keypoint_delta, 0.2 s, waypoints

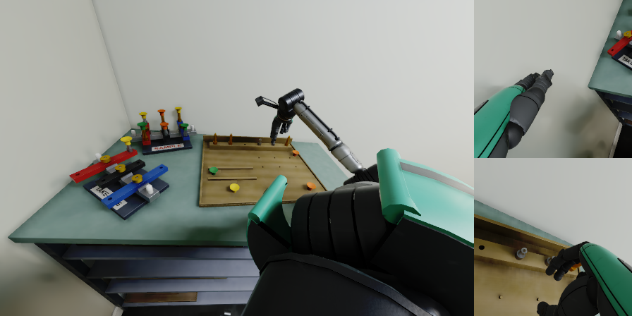R 200 323 624, -1 100 -1, 26 1 97, 39, tips 15 20 124, 24 73 126, 7 74 125, -10 40 66, -22 39 59. L -344 113 -1, -1 100 -1, 82 0 -57, 29, tips 55 -104 74, 27 -143 97, 4 -154 102, -18 -145 97, -39 -121 88. Base. Head -55 31. Camera 1303, 6 58 81, 99 -11 0

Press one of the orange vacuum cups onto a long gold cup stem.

R552516515499500506504500495t500500500i500500500m500500500r500500500l500500500 L500500500504500498496500503t500500500i500501501m500501501r500500500l499498497 B500500500
